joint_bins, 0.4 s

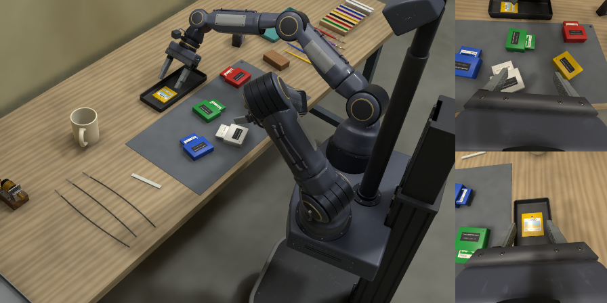R joints 8 63 11 41 16 68 94, 701 -115 56, 17 69 -71, 97 -24 0, 64. L joints -22 39 36 126 72 -52 115, 396 -80 74, 68 -27 -68, -35 -94 1, 97. Torso joints 458. Base. Camera -41 1227 1340, 25 -64 -73, -91 -42 6

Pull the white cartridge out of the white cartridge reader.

122 122 130 134 116 146 99 178 124 128 127 130 132 118 138 224 128 128 128 128
